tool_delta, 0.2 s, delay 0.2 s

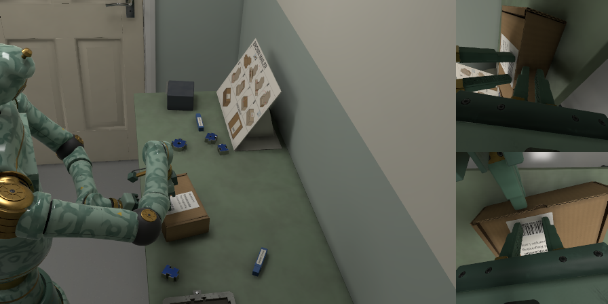R -108 1167 1198, 10 99 6, -39 -2 92, 34. L -144 1197 1172, 83 44 35, -41 90 -18, 12. Base. Camera 1245, 5 62 78, 100 -8 0

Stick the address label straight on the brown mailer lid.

R494489472498502502507 L500503495500500500501 B500500500
